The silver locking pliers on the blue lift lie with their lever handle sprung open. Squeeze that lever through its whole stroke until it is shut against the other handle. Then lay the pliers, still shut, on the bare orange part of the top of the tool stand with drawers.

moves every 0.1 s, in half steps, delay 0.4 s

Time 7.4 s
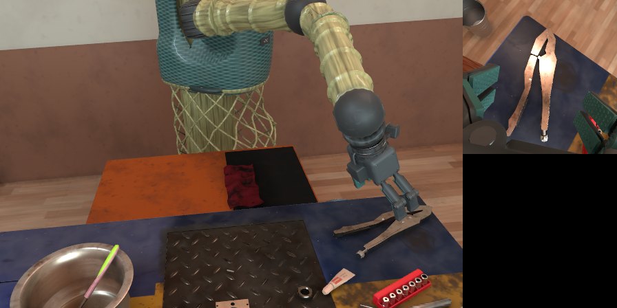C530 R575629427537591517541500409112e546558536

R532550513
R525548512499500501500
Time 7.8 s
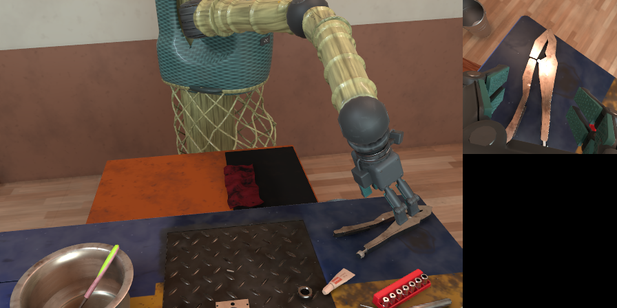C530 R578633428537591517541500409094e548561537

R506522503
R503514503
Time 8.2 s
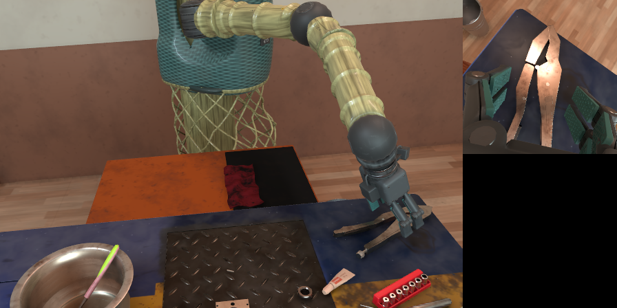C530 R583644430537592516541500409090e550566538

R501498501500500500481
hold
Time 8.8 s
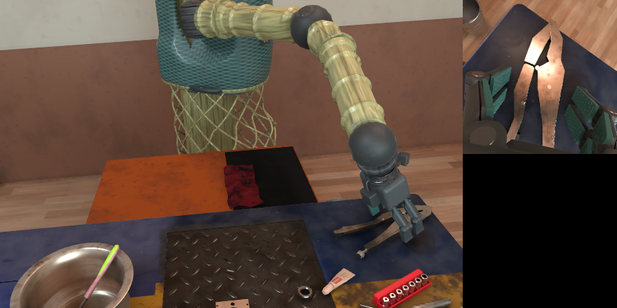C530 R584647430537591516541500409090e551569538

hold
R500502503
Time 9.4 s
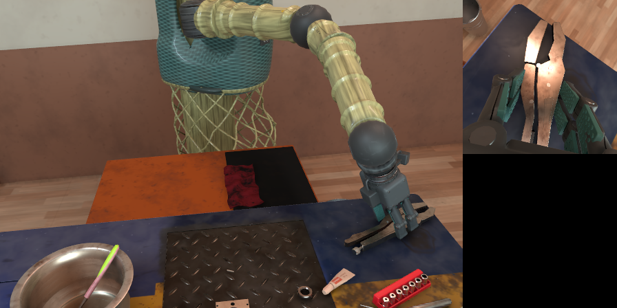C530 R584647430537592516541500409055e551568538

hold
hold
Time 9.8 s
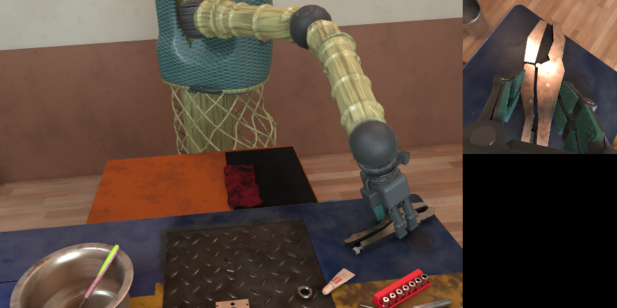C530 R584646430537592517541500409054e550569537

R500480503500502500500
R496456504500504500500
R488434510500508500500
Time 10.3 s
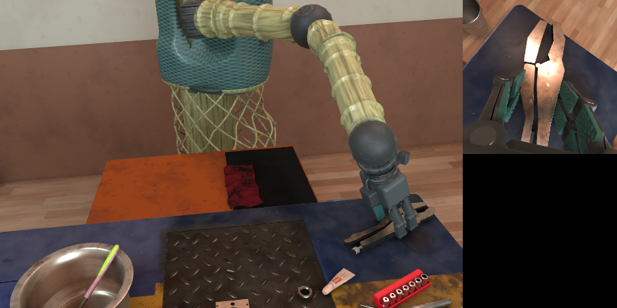C530 R584646430537591517541500409054e551568538

R420464549500530500500
R409486555501534501500
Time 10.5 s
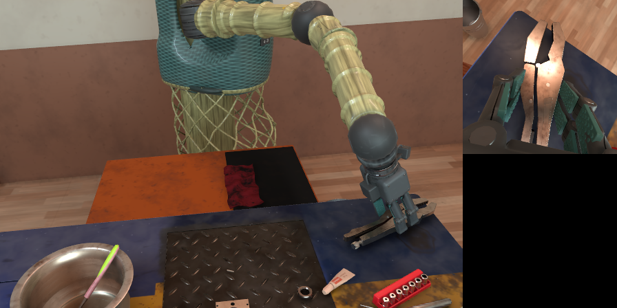C530 R583641431537591516539500408054e551566539

R405500557500536503500
R403502555500538503500
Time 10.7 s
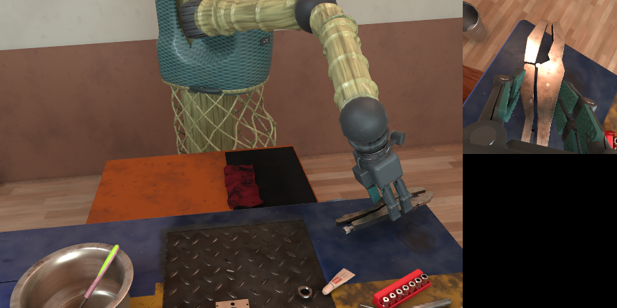C530 R578634433539591513532500405054e554559542

R403500558501538501500e524476539
R402500559501538501500e520480532
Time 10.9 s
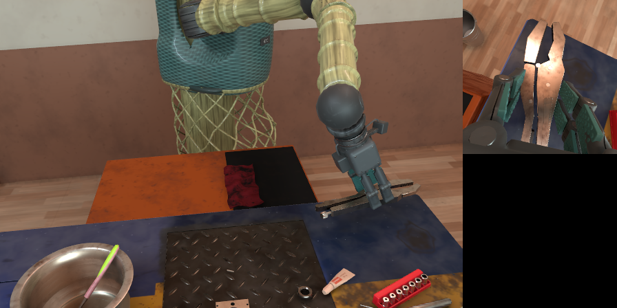C530 R569632439541591508520500402054e558552548

R403502558501538501500
R402502557500538503500
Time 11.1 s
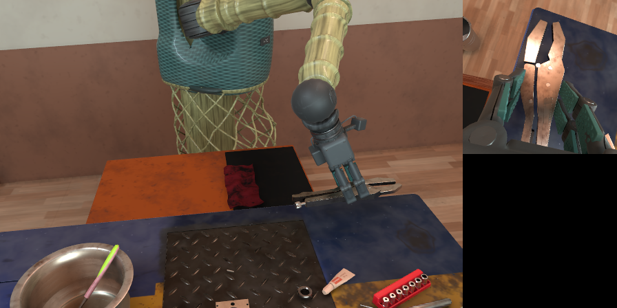C530 R559632444541591502506499400054e562547554

R402502557500536503500
R402500557501536501500
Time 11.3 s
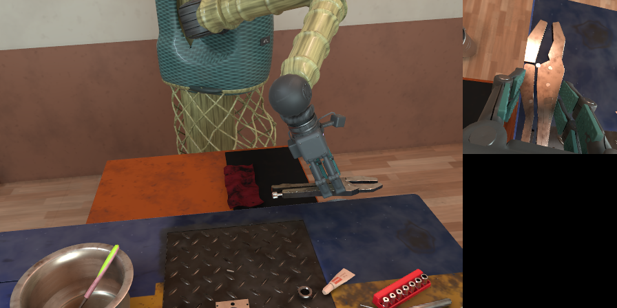C530 R551632448541591498495500400054e564544558

R402502557501538501500
R402502557501538501500
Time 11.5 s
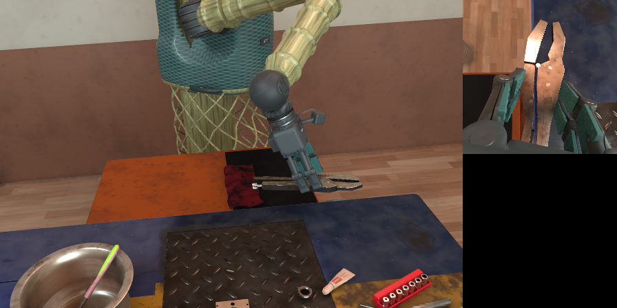C530 R538633456540591491478500403054e566541561

R403502558501538501500e500494503
R403500558501538501500
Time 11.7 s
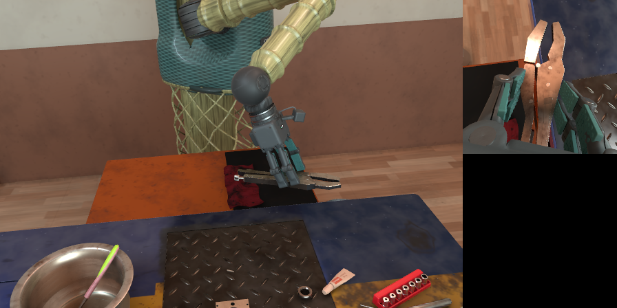C530 R527634461538591485465500406054e566539563

R403502558499538501500
R402502557499538501500
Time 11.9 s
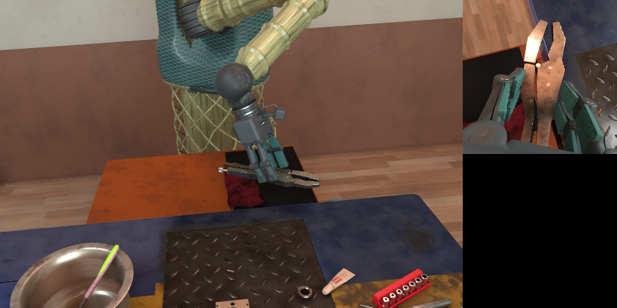C530 R516634467536591480451500413054e566537564

R402502557501538501500
R402502557501538501500
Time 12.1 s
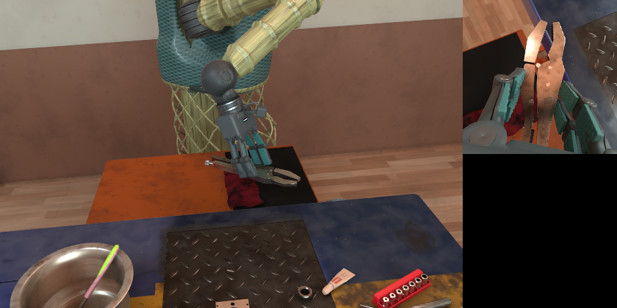C530 R506635473533591476440501420054e566536565

R402506557501538501500e482506475
R405514557501536501500e477512468
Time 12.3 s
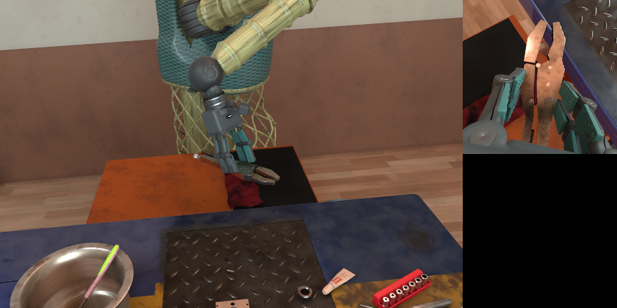C530 R495635479529591471429500430054e565535564

R413532550501530501500
R424548544499522501500
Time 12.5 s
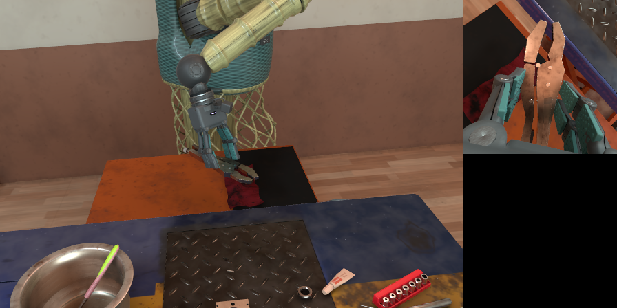C530 R485636484525591467420500440054e563534562

R443560532499514501500
R464564521501508501500
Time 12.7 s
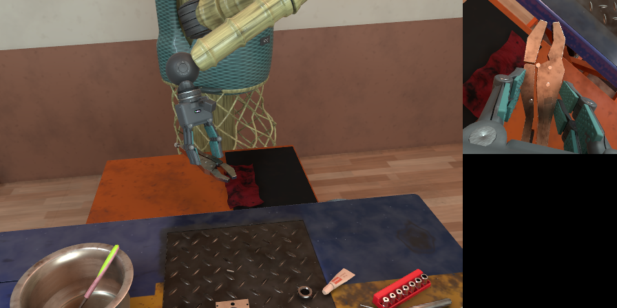C530 R474637490520591464412501452054e561534560

R482558514
R492546509
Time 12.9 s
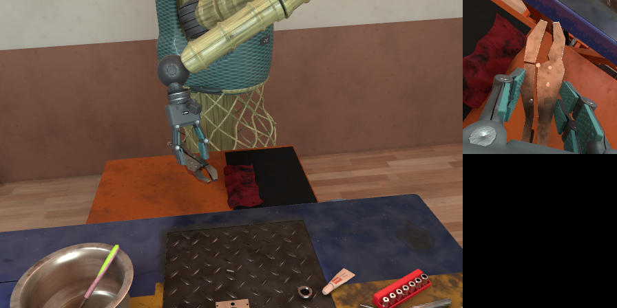C530 R465641495516591463408501462054e558535555

R496532504
R499520504
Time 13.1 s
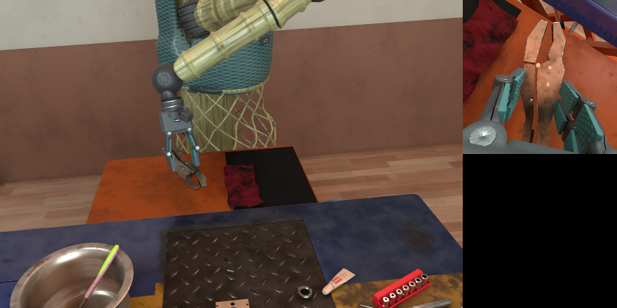C530 R459649498514591462406500466054e555540549

R500506503
hold
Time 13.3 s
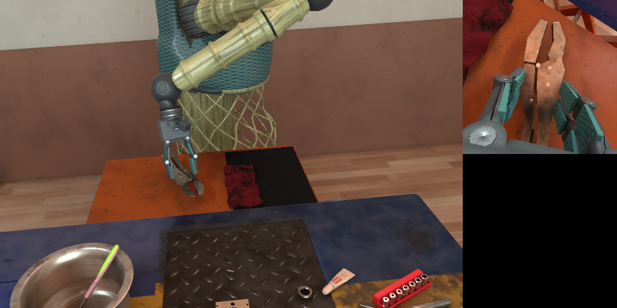C530 R458654499514592462406500466054e553545546

hold
hold
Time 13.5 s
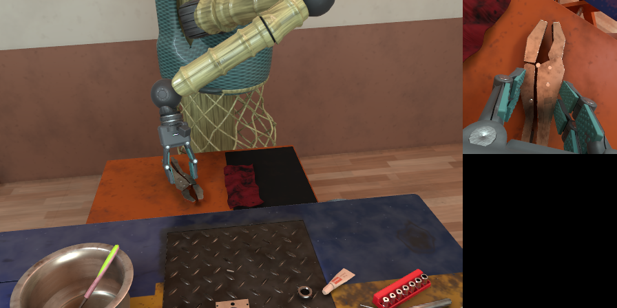C530 R458658499514592462406500466054e552548544

R501498501
R501502501
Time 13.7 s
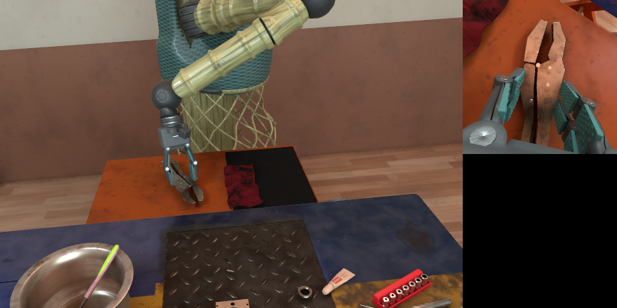C530 R457659499514592462406500466054e552549543

R500504503
R499506501
R499506501
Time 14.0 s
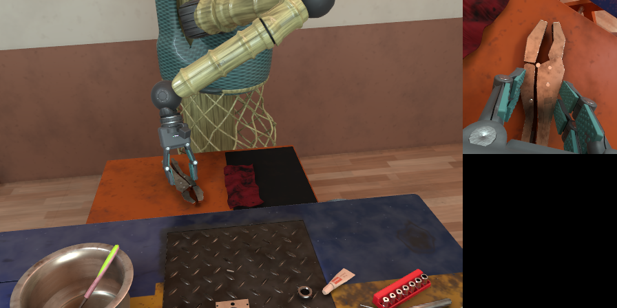C530 R457659499514592462406500466054e552549543

R500506503
R501506501
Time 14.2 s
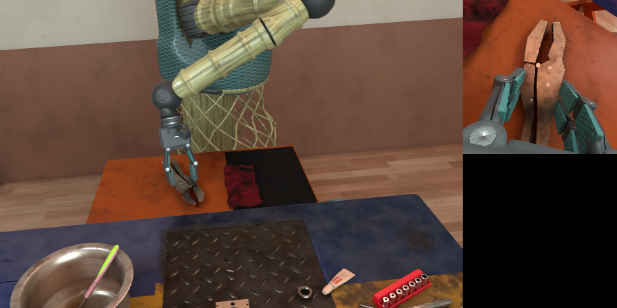C530 R458660499514592462406500466054e552549543

R501506501
R500496503
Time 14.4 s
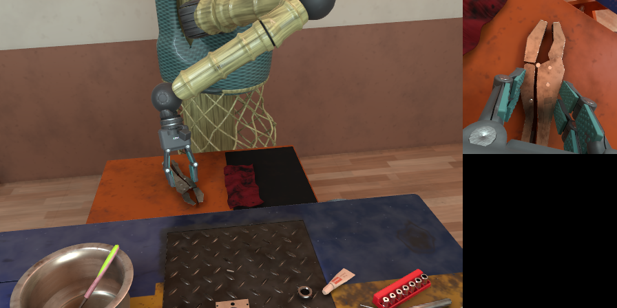C530 R457661499514592462406500466054e552550543

hold
R500496500
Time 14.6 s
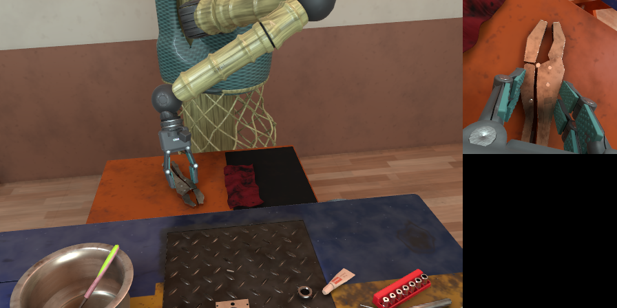C530 R458662499514592462406500466054e552551543

hold
hold
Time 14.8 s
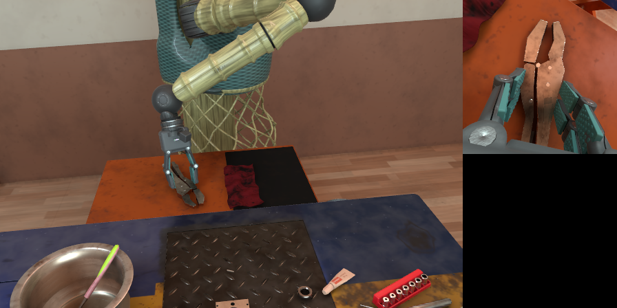C530 R458662499514591462406500466054e552551542

hold
R500498500500500500516
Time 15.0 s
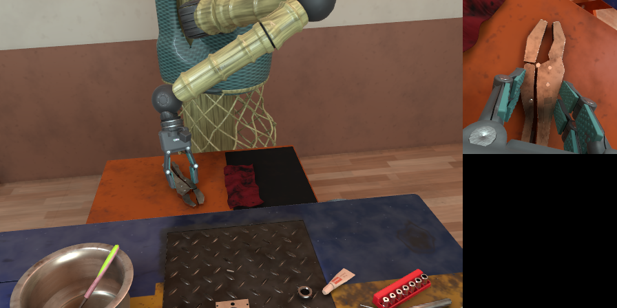C530 R458662499514592462406500466054e552551543

hold
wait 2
R500500500500500500509
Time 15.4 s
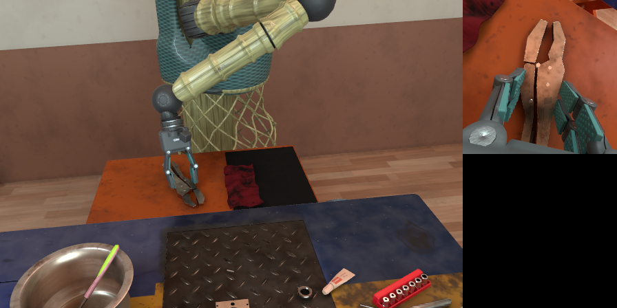C530 R458662499514592462406500466054e552551543

hold
R500498503
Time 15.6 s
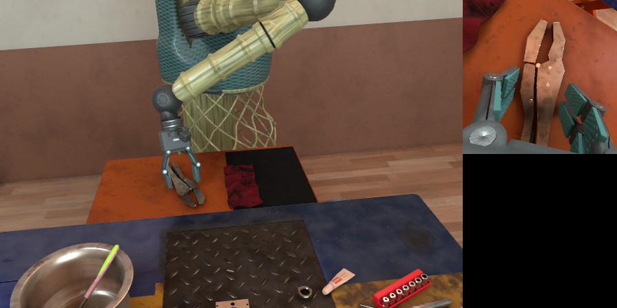C530 R458662499514592462406500466070e552551543

hold
R501496501499500501504
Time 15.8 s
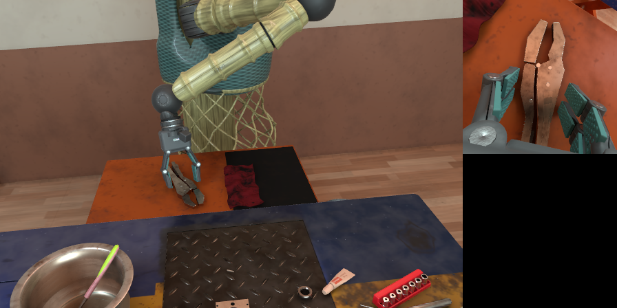C530 R458662499514592462406500466073e552551543

R500488500
R500476503500500500510
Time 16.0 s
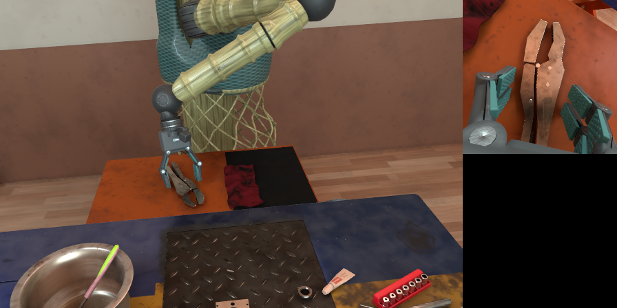C530 R458662499514592462406500466079e552551543

R499460504
R499444507500500500518
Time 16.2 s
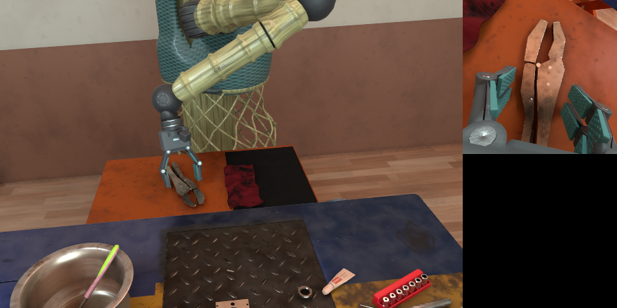C530 R458662499514592462406500466082e552551543

R499426507
R499418510500500500509
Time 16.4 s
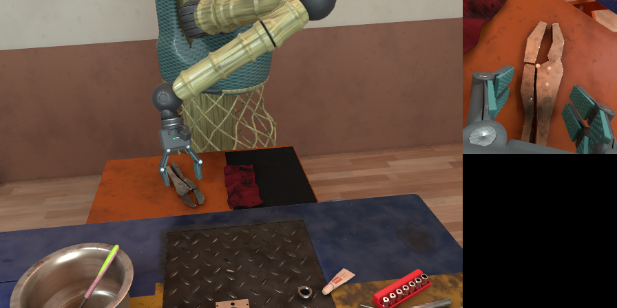C530 R457660499513591462406500466086e553550543

R498424509
R497438506
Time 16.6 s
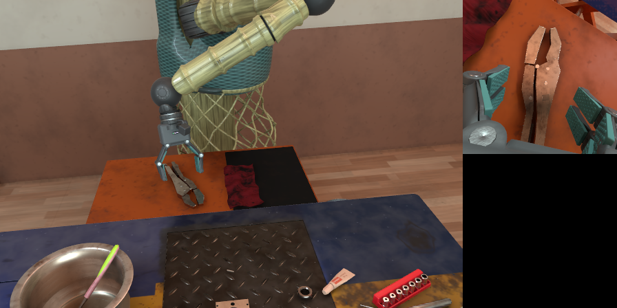C530 R457656500513591462406500466096e553547544

R500458503
R501476501
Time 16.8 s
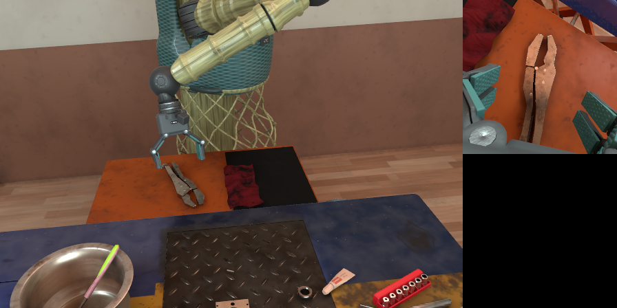C530 R457647500513591462406500467112e553542547

R501490501
R500496500
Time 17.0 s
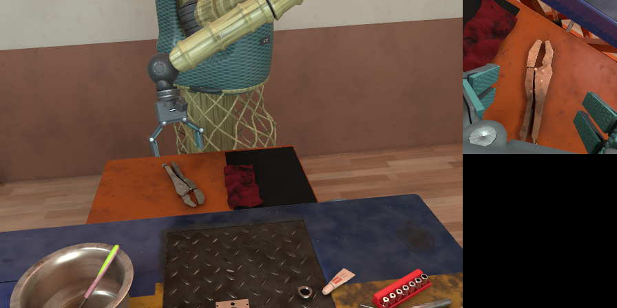C530 R457639501513591462406500466112e554536550

hold
hold
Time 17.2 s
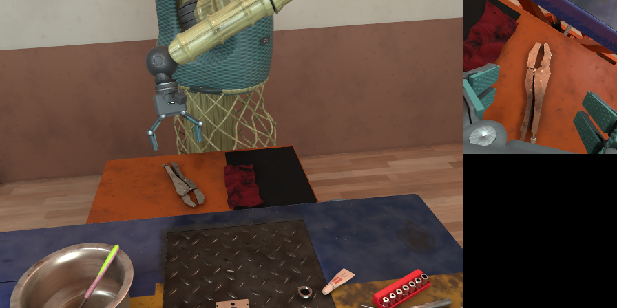C530 R457635502513591462406500466112e554532552

hold
hold
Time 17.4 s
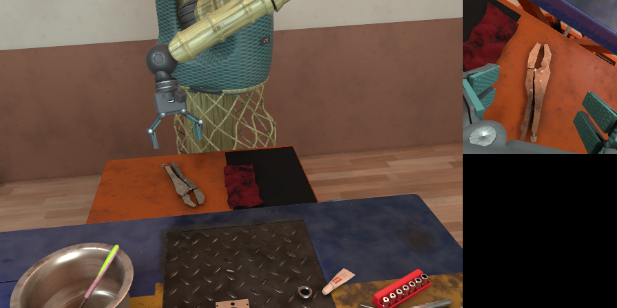C530 R457635502513591462406500466112e554531553

hold
hold
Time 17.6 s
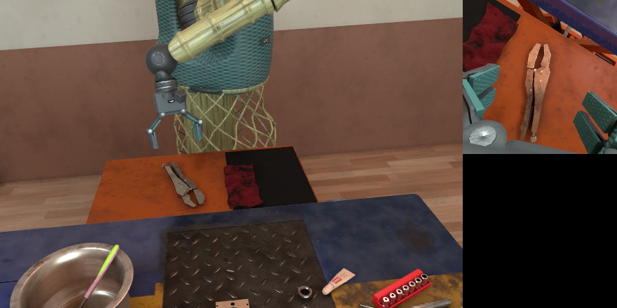C530 R457635502513591462406500466112e554531553

hold
hold
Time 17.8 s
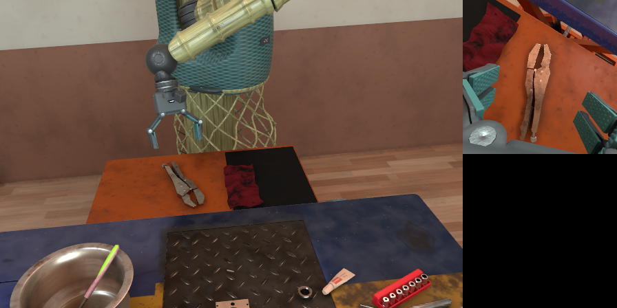C530 R457634502513591462406500466112e554531553

hold
hold
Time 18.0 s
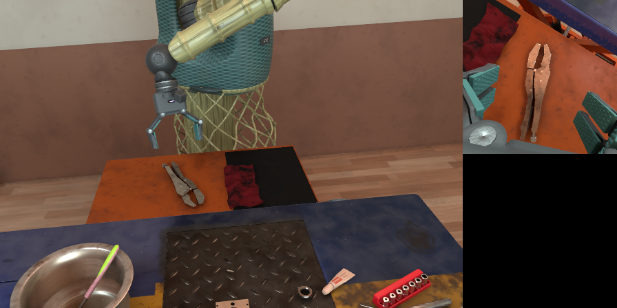C530 R457635502513591462406500466112e554531553

done
